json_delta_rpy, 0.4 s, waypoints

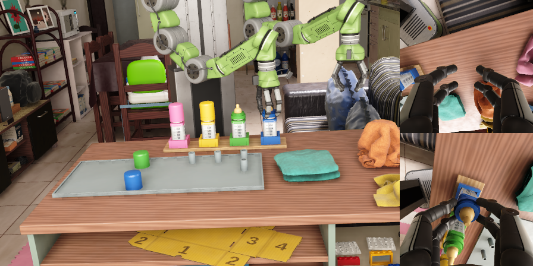R 452 66 122, 0 1 -100, 100 -8 0, 34, tips 19 -24 146, 18 26 146, -18 25 146, -18 -23 146. L 539 331 189, 0 0 -100, 62 79 0, 34, tips 18 25 146, 18 -25 146, -18 -24 146, -18 24 146. Base. Camera 2003 -631 594, -92 26 -30, 30 95 -8

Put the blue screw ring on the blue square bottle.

{"right": {"position": {"x": -0.2, "y": 0.0, "z": -1.3}, "rotation": {"roll": -0.1, "pitch": 0.1, "yaw": -2.5}, "grip": 0.15, "thumb": {"thumb_x": -0.5, "thumb_y": 14.1, "thumb_z": -4.2}, "index": {"index_x": 2.0, "index_y": -20.0, "index_z": -6.0}, "middle": {"middle_x": 2.0, "middle_y": -19.0, "middle_z": -6.0}, "ring": {"ring_x": 2.0, "ring_y": 18.0, "ring_z": -6.0}}, "left": {"position": {"x": 0.1, "y": -0.1, "z": 0.0}, "rotation": {"roll": 0.1, "pitch": 0.0, "yaw": 0.0}, "thumb": {"thumb_x": 0.0, "thumb_y": 0.1, "thumb_z": 0.0}, "index": {"index_x": 0.0, "index_y": -0.7, "index_z": 0.0}, "middle": {"middle_x": 0.0, "middle_y": -1.1, "middle_z": -0.2}, "ring": {"ring_x": 0.0, "ring_y": -0.3, "ring_z": 0.0}}, "base": {"forward": 0.0, "left": -0.2, "turn_left": 0.0}}
